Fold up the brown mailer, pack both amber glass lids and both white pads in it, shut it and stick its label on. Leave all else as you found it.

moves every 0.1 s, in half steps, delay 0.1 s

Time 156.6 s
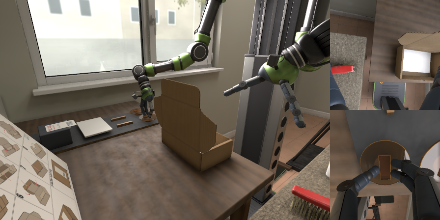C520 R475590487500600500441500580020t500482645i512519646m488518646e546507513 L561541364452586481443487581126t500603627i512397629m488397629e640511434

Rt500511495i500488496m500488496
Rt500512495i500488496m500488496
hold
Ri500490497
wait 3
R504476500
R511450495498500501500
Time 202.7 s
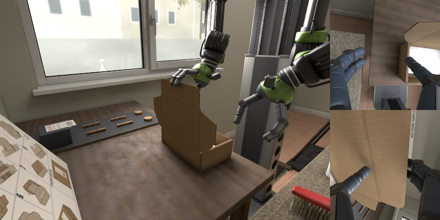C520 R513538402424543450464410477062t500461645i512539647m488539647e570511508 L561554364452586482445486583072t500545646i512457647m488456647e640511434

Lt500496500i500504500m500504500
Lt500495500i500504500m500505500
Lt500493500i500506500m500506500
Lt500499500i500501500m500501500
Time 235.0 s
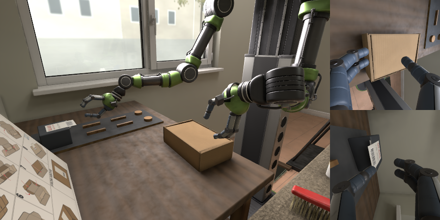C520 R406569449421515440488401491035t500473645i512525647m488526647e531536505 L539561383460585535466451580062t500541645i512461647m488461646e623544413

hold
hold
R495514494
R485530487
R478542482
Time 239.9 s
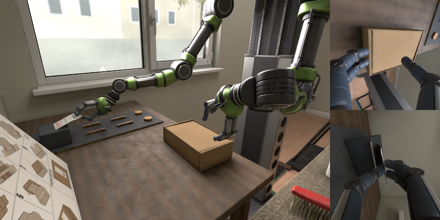C520 R402569444421514440488401492000t500493644i512506646m488507646e528534503 L538562383475586543457450575062t500541645i512461647m488461646e617542407

R622462503
R637476493499504503500
R647486486499504503500
R650490485499504503500
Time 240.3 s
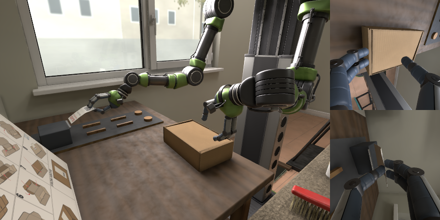C520 R421563445420514442489401492000t500493644i512506646m488507646e547542507 L538562383475586544457450575062t500541645i512461647m488461646e617542407

R650492485499504503500
R650494485498504501500
R650494485498504501500
R650494485499504503500
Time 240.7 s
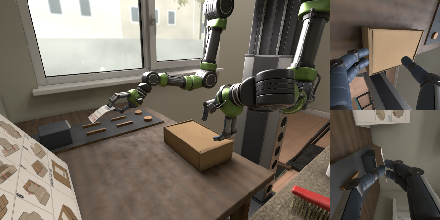C520 R444562442418513444489401492000t500493644i512506646m488507646e567546514 L538562383475586544457450575062t500541645i512461647m488461646e617542407

R650492485499504503500
R650492485497504504500
R649492485497504504500
R649494485498504501500
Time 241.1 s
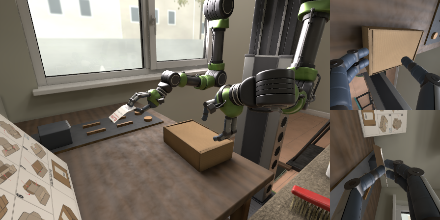C520 R468561440417512446490401493000t500493644i512506646m488507646e581545525 L538562383475586544457450575062t500541645i512461647m488461646e617542407

R648494484498504501500
R649494485498504501500
R649494485499504503500
R649494485499504503500
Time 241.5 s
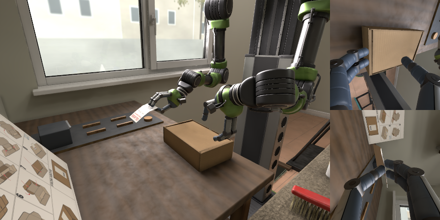C520 R492561437415512449490401494000t500493644i512506646m488507646e585543539 L538562383475586544457450575062t500541645i512461647m488461646e617542407

R647496482499504503500
R644498476
R633506462498502501500
R621514448498502501500
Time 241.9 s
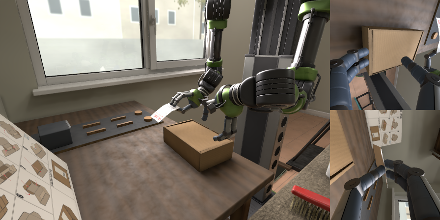C520 R516560434414511450491401494000t500493644i512506646m488507646e576542545 L538562383475586544457450575062t500541645i512461647m488461646e617542407

R608522434
R594526428
R567520445
Rt500506498m500494498
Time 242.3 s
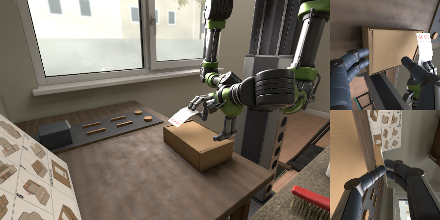C520 R532564424413510451491400495000t500493644i512506646m488507646e570544535 L538562383475587543457450575062t500541645i512461647m488461646e617542407

hold
L502498504
hold
hold
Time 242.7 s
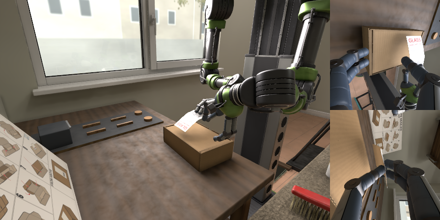C520 R535564421413510451491401495000t500493645i512506647m488507646e570545533 L538562383475586544457450575062t500541645i512461647m488461646e617542407

hold
hold
R506514499501502497500 L485502525
R511530499504504494500 L469504551
R513536498508504485500 L457506572
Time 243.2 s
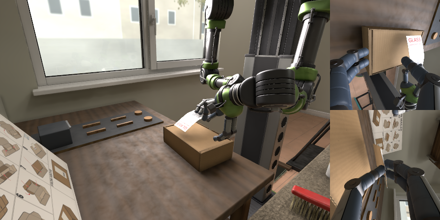C520 R536566421413511451490401495000t500493645i512506647m488507646e570545533 L537562384475586544457450575062t500541645i512461647m488461646e617542408

R510532502513504476500 L452506579
R509526505517502467500 L450506580
R507520505520502464500 L450506580500500500500
R506516504521500461500 L451506582
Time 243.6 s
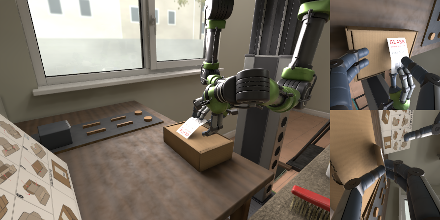C520 R537571421415526454477403488000t500493645i512506647m488507646e571545530 L529563396475587543457450575062t500541645i512461647m488461646e616543412

R505512502521500461500 L454506578
R504510500521500461500 L465504557
R503508501520500464500
R503506501514500473500
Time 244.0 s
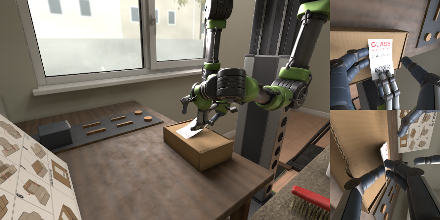C520 R538574422423548459458412477000t500493645i512506647m488506646e572546525 L522564407476587543457450575062t500541645i512461647m488461646e615543414

hold
R503500501
R503498501501500497500
hold
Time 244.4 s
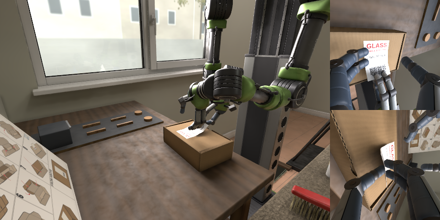C520 R538575422427557461450418473000t500493645i512506647m488506646e572546523 L521564408475587544457450575062t500541645i512461647m488461646e615543414

hold
L488514526
L475528550
L469540564
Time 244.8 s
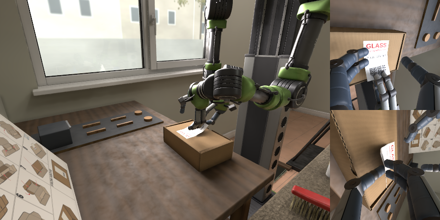C520 R538575422428557461449418473000t500493645i512506647m488506646e572546523 L520565410475587544457450575062t500541645i512461647m488461646e615543415

L471542563
L480544545
L490542525
L496538511
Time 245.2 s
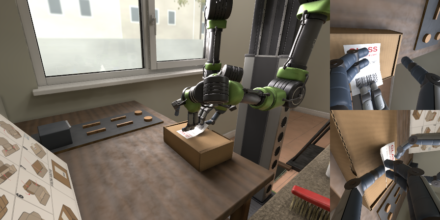C520 R538575422428557461450418473000t500493645i512506647m488506646e572546523 L516572419476587544457450575062t500541645i512461647m488461646e615543417

L500532504
L501524502i500499500
Li500497500
Li500495501m500495501
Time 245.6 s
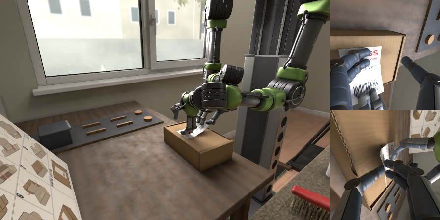C520 R538575422428557461450418473000t500493645i512506647m488506646e572546523 L516576419475587543457451575058t500541645i512466645m488465645e615543417

Li500493502m500493502
Li500491502
Li500490503m500491503
Li500489503m500490503
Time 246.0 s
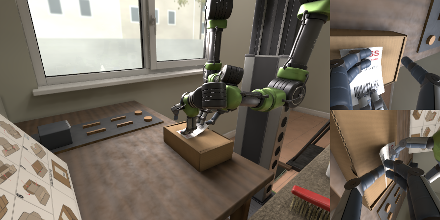C520 R538575422428557461450418473000t500493645i512506647m488506646e572546523 L516576419475587542456451576057t500541645i512466645m488466645e615543417

L501518506i500488503m500489503
L501520506i500487502m500488502
L501522506i500486502m500488502
Li500485502m500487502
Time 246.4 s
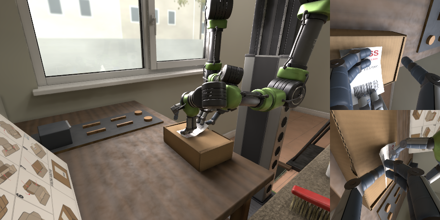C520 R538575422428557461450418473000t500493645i512506647m488506646e572546523 L516576419475587542456451576058t500541645i512466646m488465646e615543417

Li500484502m500486502
Li500483502m500485502
L500522504i500482502m500484502
Li500481502m500483502
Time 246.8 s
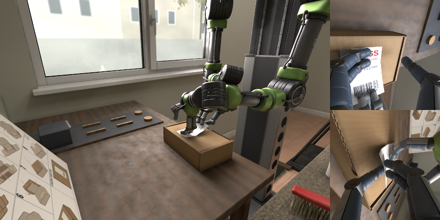C520 R538575422428557461450418473000t500493645i512506647m488506646e572546523 L516576419475587542456451576058t500541645i512466646m488465646e615543417

Rt500505498i500496499m500496498 Li500480502m500483502
Rt500502499i500499499m500498499 Li500479501m500482501
Rt500499500i500501500m500501500 Li500478501m500481501
Rt500498500i500502500m500502500 Li500478501
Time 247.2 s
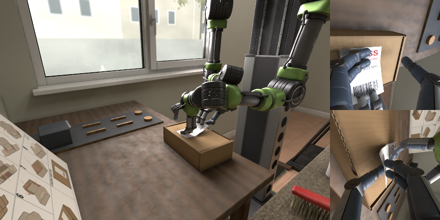C520 R538575422428557461450418473000t500492645i512507647m488507646e572546523 L515575419475587542457451576059t500541645i512465646m488464646e615543417

Rt500497500i500503500m500504500 Li500477501m500481501
Rt500496500i500505500m500505500 Li500477501m500480501
Rt500493500i500507500m500506500 Li500476501
Rt500493499i500505500 Li500475500m500479500
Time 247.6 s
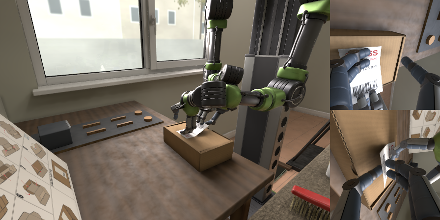C520 R538575422428557461450418473006t500488646i512511647m488511646e572546523 L515575419475587542457451576060t500541645i512464646m488463646e615543417

Rt500495499
Li500475500m500479500
Li500474500m500479500
Lm500478500
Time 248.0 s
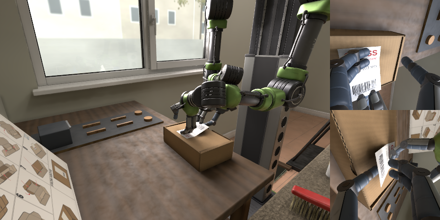C520 R538575422428557461450418473016t500481645i512515647m488514646e572546523 L515575419475587542457451576061t500541645i512463646m488462646e615543417

Rt500501500
Li500473499
Rt500502500 Lm500478500
Rt500502500 Li500473499m500477500
Rt500502500 Li500472499
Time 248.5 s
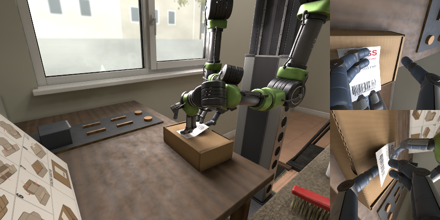C520 R538575422428557461450418473015t500482645i512515647m488514646e572546523 L515575419475587542457451576061t500541645i512462646m488462646e615543417

hold
Rt500501500
R496502497 Li500472499m500477500
hold
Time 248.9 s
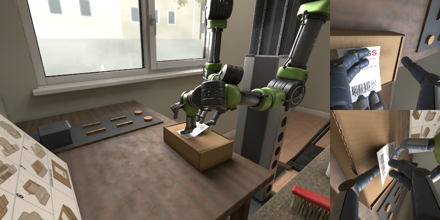C520 R539575422428557461450418473014t500484646i512515647m488514646e572546523 L515575419475587542457451576062t500541645i512462646m488462646e615543417

Li500471499
R496502497
hold
Lm500476499
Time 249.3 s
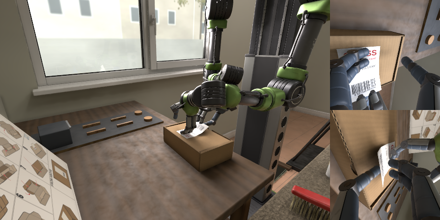C520 R538575422428557461450418473014t500484645i512515647m488514646e572546523 L515575420475587542457451576062t500541645i512462646m488461647e615543417

Li500471498
Li500470498
R500500500
R503498501
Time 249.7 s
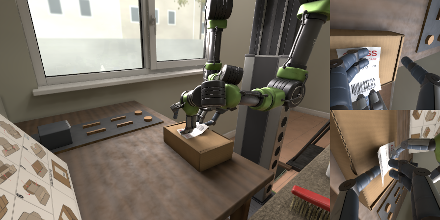C520 R538575422428557461450418473014t500484645i512515647m488514646e572546523 L515575420475587542457451576063t500541645i512461646m488461646e615543417

R508498503
R509498505
R512496507
R515494508t500501499
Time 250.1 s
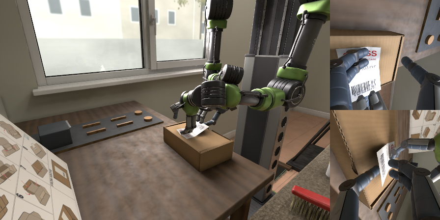C520 R539575422427557461450418473015t500483646i512515647m488514646e572546523 L515575420475587542457451576063t500541645i512461646m488461646e615543417

R518494509
R520494508t500502498
R522494509
R525492510t500503498 Lm500477500
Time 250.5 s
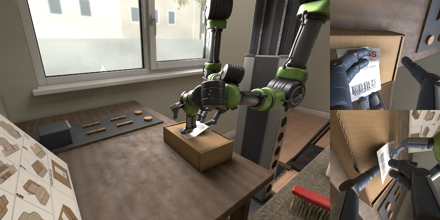C520 R540574423427557461450418474015t500482647i512515647m488514646e572546524 L515575420475587542456451576063t500541645i512461646m488461647e615543418

hold
R514494506t500501499
Rt500499500
Rt500499501
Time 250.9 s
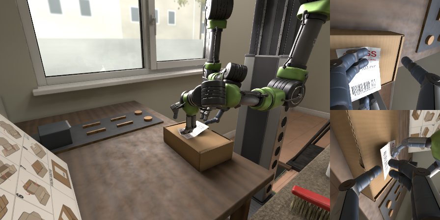C520 R543573425427557461450418473013t500485645i512515647m488514646e572546525 L515575420475587542457451576063t500541645i512460646m488460647e615543417

hold
Li500472499
Lm500478500
hold
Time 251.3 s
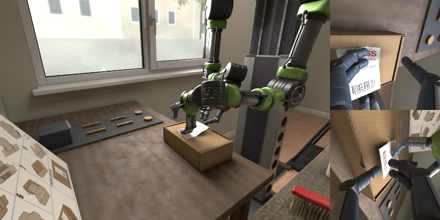C520 R543573425428557461450418473014t500484646i512515647m488514646e572546525 L515575420475587542457451576063t500541645i512460646m488460647e615543417

hold
Lm500479499
hold
Li500473499
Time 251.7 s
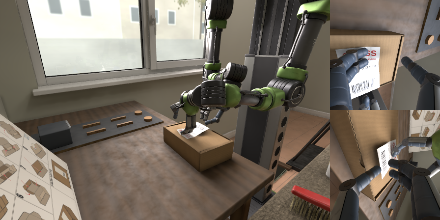C520 R543573425428557461450418473014t500484646i512515647m488514646e572546525 L515575420475587542457451576064t500541645i512460646m488460647e615543417

hold
Lm500480499
hold
hold
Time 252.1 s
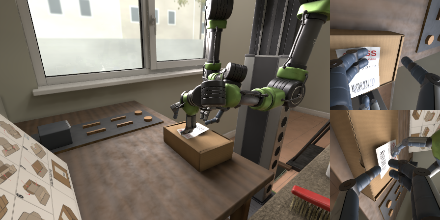C520 R543573425428557461450418473014t500484646i512515647m488514646e572546525 L515575420475587542457451576063t500541645i512460646m488460647e615543417

hold
Lm500480500
Li500474499
R502500499 Lm500481500
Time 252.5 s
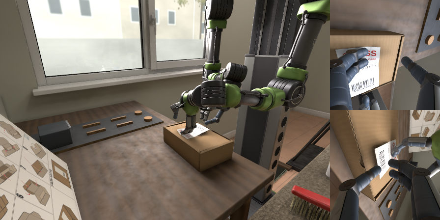C520 R543573425428557461450418473014t500484646i512515647m488514646e572546525 L515575420475587541457451576063t500541645i512460646m488460647e615543417

R512490512 L504526498
R520482528 L504524498
R509478556501498497500 L504522498
R488478577502496495500 L504520500
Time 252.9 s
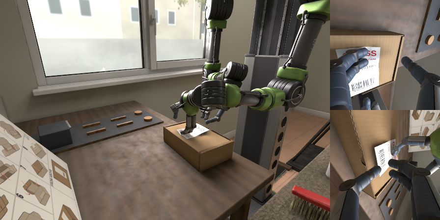C520 R545572428428557461450418473014t500484646i512515647m488514646e572545529 L515575420475587542457451576063t500541645i512460646m488460647e615543417

R466482594504496494500 L510520502m500482500
R451482600504496494500 L516520506
R438478601504498494500 L522520509i500475499
R429472601505498496500 L528520511i500476499
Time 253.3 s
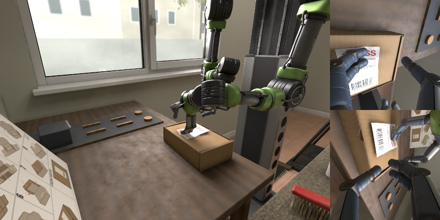C520 R540569442431560460447420470014t500484646i512515647m488514646e574542544 L515574420474587542457451576065t500541645i512459647m488459647e616544418

R420468601 L534522515i500477499m500484499
R415464599503500496500 L537522516m500486499
R410462599503500496500 L538522519i500479499
R414462593 L539522521i500481499m500488500
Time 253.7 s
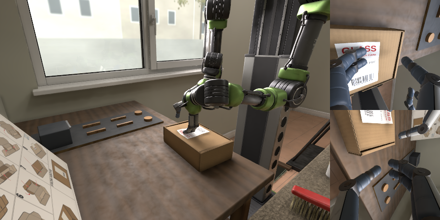C520 R527564458433563461445422469014t500484646i512515647m488514646e589538551 L519574421474587541458451576067t500541645i512456647m488456646e619544419

R438472568 L540524523i500482499m500489500
R466484539 L543524524i500484500m500490501
L543524524i500486500m500491501
L541524525i500487500m500492501
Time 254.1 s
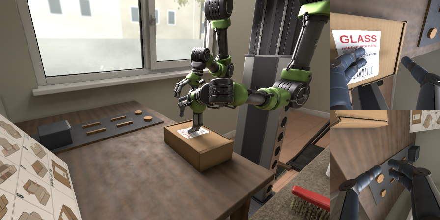C520 R517559469434564461445423468014t500484646i512515647m488514646e598538546 L523574424474588541458452577068t500541645i512455647m488457646e624545422

L541522525i500488500m500493501
L540522523i500488500m500495501
L540520523i500489500m500496501
L537520522i500490501m500496501
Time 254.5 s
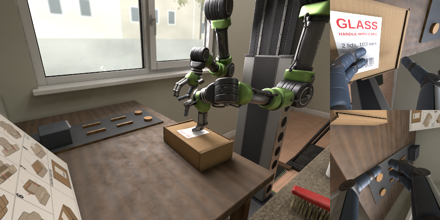C520 R517559469433564461445423468014t500484646i512515647m488514646e598538547 L528575427474588541458452577067t500541645i512457647m488457647e629546424

L529518519i500490501m500496501
Li500490501m500496500
Li500490501m500496500
hold
